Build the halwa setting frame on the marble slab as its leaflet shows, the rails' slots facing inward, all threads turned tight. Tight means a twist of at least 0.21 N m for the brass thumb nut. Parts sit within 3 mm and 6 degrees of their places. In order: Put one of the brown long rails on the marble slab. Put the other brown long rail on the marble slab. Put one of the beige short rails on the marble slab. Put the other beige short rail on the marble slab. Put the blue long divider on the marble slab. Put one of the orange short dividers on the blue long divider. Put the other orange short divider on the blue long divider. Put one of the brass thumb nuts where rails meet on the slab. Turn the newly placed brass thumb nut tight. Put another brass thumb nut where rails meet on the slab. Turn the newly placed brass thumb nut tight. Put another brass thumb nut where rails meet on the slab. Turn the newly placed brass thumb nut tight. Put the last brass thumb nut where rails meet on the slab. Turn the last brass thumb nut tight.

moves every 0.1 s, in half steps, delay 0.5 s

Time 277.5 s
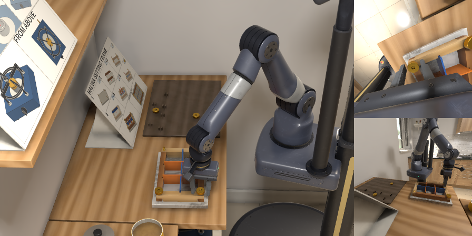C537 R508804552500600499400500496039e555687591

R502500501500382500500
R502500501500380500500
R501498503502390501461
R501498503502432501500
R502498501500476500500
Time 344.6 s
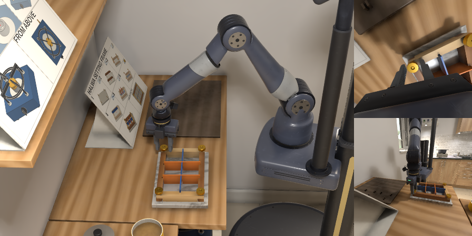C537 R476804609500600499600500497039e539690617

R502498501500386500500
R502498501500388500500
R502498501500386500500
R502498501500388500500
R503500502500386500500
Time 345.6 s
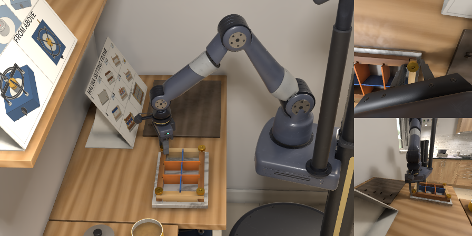C537 R476804609501600500448501585039e539690617

R503498499500508500500
R503498499500548500500
R503498499500592500500
R503498499500614500500
R502498501500616500500
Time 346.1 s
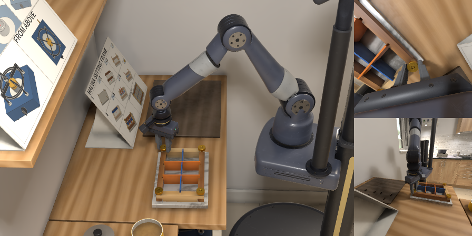C537 R476804609501600500413501549028e539690617

R502498501500616500500
R502498501500616500500
R502498501500616500500
R502498501500618500500
R503498502500616500500
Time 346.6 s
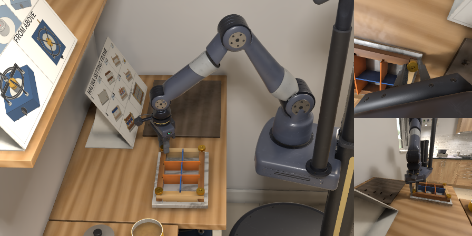C537 R476804609501600500474501597028e539690617

R503498502500616500500
R503498502500618500500
R502498504500616500500
R502498504500616500500
R503498502500610500500
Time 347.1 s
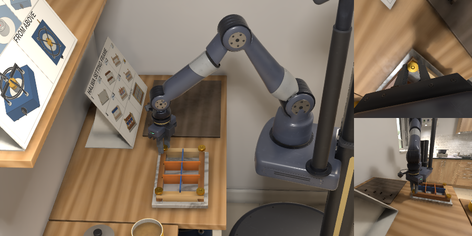C537 R476804609501600499574500567028e539690617

R503498502500570500500
R504498501500526500500
hold
hold
R503498502500546500500
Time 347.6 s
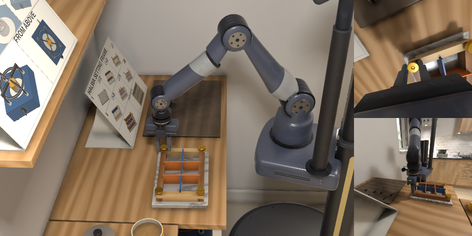C537 R475804609500600499595500467028e539690618

R503498502500590500500
R503498499500604500500
R503498499500598500500
R502498501500562500500
R502498501500524500513
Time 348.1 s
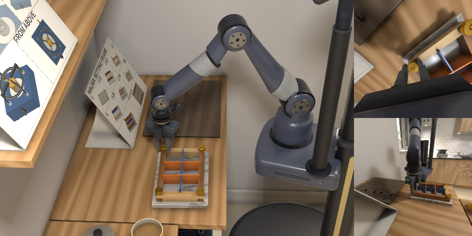C537 R475804609500600499584500446029e539690618

R502498501
hold
hold
hold
hold
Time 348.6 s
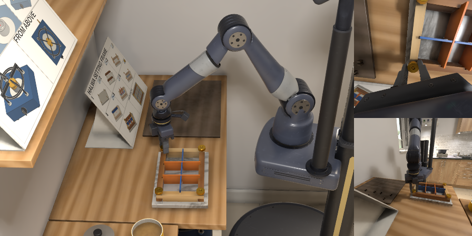C537 R476804609500600500534500406030e539690617

R502478501
R503456502
R509438501500500500503
R517428499500500500515
R533424498
R549428499500500500515
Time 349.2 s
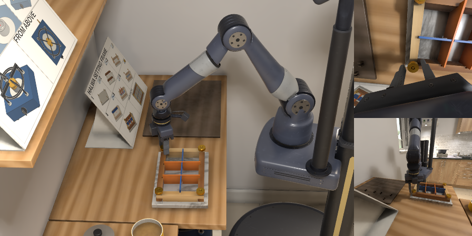C537 R476802609500600500533500406042e540690618

R557432497
R554436497500500500509
R546446499
R536460500
R520478499
